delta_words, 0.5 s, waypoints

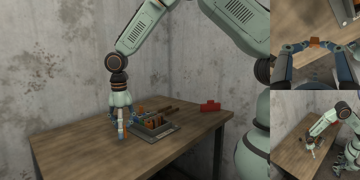R -66 288 590, 0 100 0, 88 0 -47, 90, tips 0 -25 147, 18 11 147, -97 56 127. Base. Camera 397, -1 24 97, 100 6 0

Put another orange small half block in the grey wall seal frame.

R right 55 up 29 away 53 cw 41 close 14t500506498i495491496m500499500
